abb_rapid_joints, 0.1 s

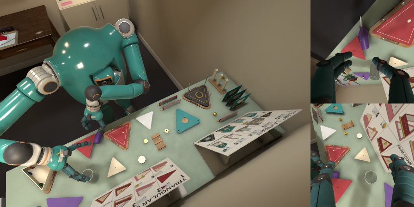R joints 5 81 23 122 101 -74 71, 398 -339 211, 37 44 -82, 77 -64 1, 126, tips 0 -75 146, 12 74 147, -12 74 147. L joints 67 -8 -52 105 -134 103 124, 248 -231 131, 2 -42 -91, 91 38 -16, 48, tips 0 33 146, 12 -31 147, -12 -32 147. Torso joints 465. Base. Camera 736 -227 886, -39 37 -85, 74 67 -5
T_ROB_R: MoveAbsJ [4.7,81.0,22.9,122.0,100.8,-73.7,70.7], vmax, fine, tool0;
T_ROB_R: g_MoveTo 126.1;
T_ROB_R: Set_thumb [0.0,-74.9,145.6];
T_ROB_R: Set_index [11.5,73.6,146.7];
T_ROB_R: Set_middle [-11.5,73.6,146.7];
T_ROB_L: MoveAbsJ [67.3,-8.0,-52.4,105.3,-134.1,103.1,123.7], vmax, fine, tool0;
T_ROB_L: g_MoveTo 48.2;
T_ROB_L: Set_thumb [0.0,33.5,145.7];
T_ROB_L: Set_index [11.5,-31.4,147.0];
T_ROB_L: Set_middle [-11.5,-32.3,146.9];
Set_torso [464.8];
Set_base [0.0,0.0,0.0];

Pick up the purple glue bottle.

T_ROB_R: MoveAbsJ [4.7,81.0,22.8,122.0,100.8,-73.7,70.7], vmax, fine, tool0;
T_ROB_L: MoveAbsJ [72.6,-9.9,-58.3,97.2,-131.1,102.0,134.8], vmax, fine, tool0;
T_ROB_L: g_MoveTo 48.4;
T_ROB_L: Set_thumb [0.0,33.6,145.6];
T_ROB_L: Set_index [11.5,-31.6,147.0];
T_ROB_L: Set_middle [-11.5,-32.4,146.8];
Set_base [-0.1,0.1,0.0];
